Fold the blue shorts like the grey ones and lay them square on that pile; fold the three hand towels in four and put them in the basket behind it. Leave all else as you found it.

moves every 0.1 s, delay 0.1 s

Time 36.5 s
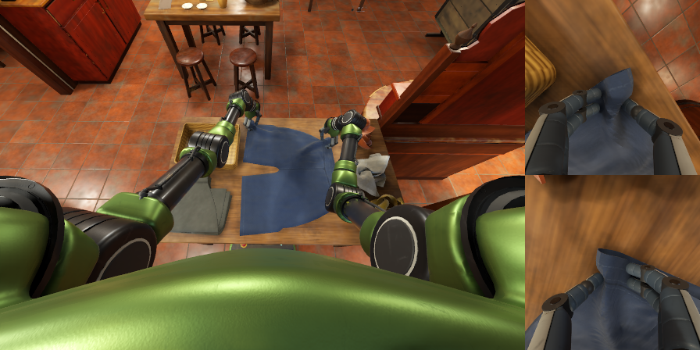C566 R585694386501600499551499414030t500479646i512527647m488527647e569640288 L487694413499600500570501572027t500520646i512477646m488475647e460612320 E500566

Rt500507499i500495500m500495500 Lt500494499i500505500m500505500
Rt500507499i500495500m500495500 Lt500494499i500505500m500505500
R499503500i500495500m500495500 Lt500494500i500505500m500505500
Rt500505500i500495500m500495500 Lt500495500i500505500m500505500
Rt500505500i500495500m500495500 L499502498t500495500m500505500
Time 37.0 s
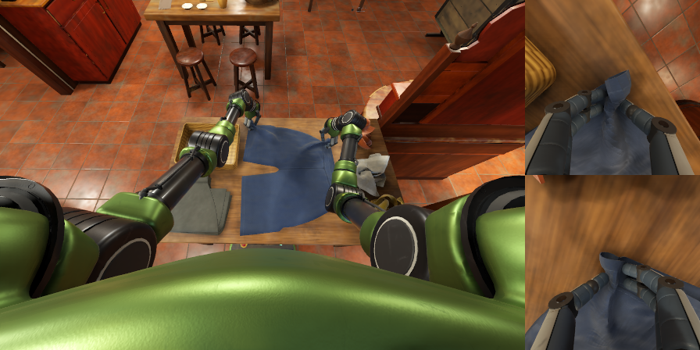C566 R585694386501600499551499414018t500487645i512521646m488522647e569640288 L487694413499600500570501572014t500513646i512483646m488481647e460611320 E500566

Rt500505500i500495500m500495500 Lt500494500i500505500m500505500
R499502499t500506500i500495500m500495500 Lt500494500i500505500m500505500
Rt500506500i500495500m500495500 L499503497t500494500m500505500
Rt500506499i500495500m500495500 Lt500498499i500505500m500506500
R500503499t500507499i500495500m500495500 Li500505500m500506500
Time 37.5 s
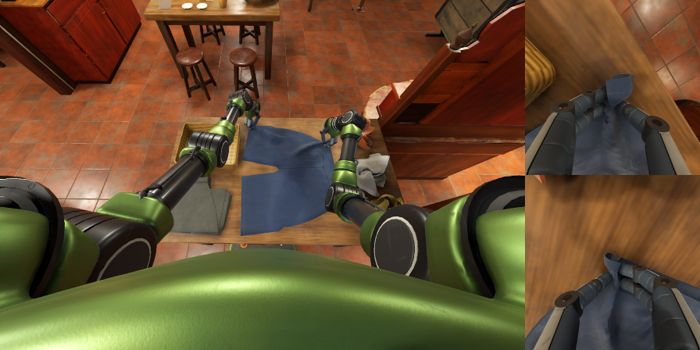C566 R584694386501600499551499414007t500492646i512516647m488517647e569640288 L487694414499600500570500572004t500508647i512487647m488486647e460612320 E500566

Rt500502499i500495500m500495500 Li500506500m500507499
Ri500494500m500494500 Li500506499m500507499
L499503498i500506499m500507499
R499503500i500493499m500493499 Li500506499
Rt500504499i500497499m500497499 Lt500498499m500501499
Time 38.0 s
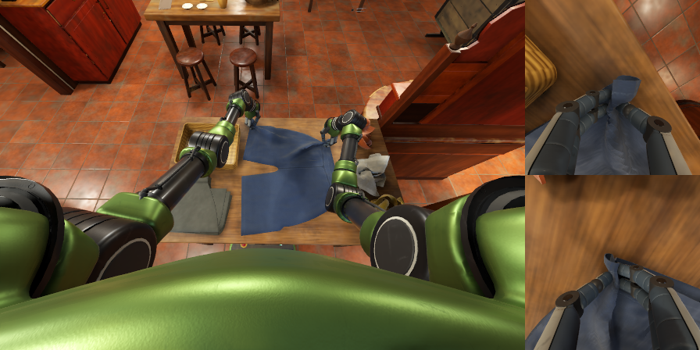C566 R585694386501600499551499414005t500491647i512513647m488514647e569640289 L487694413499600500570501572001t500510646i512492647m488491647e460612320 E500566

R499502500t500517492i500488495m500488495 Lt500491496i500506497m500507497
Rt500529483i500479490m500478490 L500502498t500479488i500515492m500516492
Rt500534476i500473486m500473486 Lt500468480i500524487m500525487
R499502499 Lt500467478i500526485m500526485
L499502497m500525486
hold
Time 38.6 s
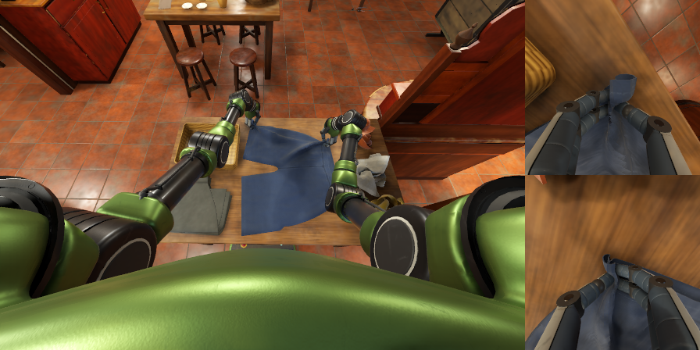C566 R585694386501600499551499414000t500495645i512512646m488511646e569640288 L487694413499600500570501572000t500508645i512493646m488494646e460612319 E500566

Lt500469479
R500503499
L499503497
hold
hold
R499502499
hold
hold
R499503499
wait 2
L499502498
R500502499
hold
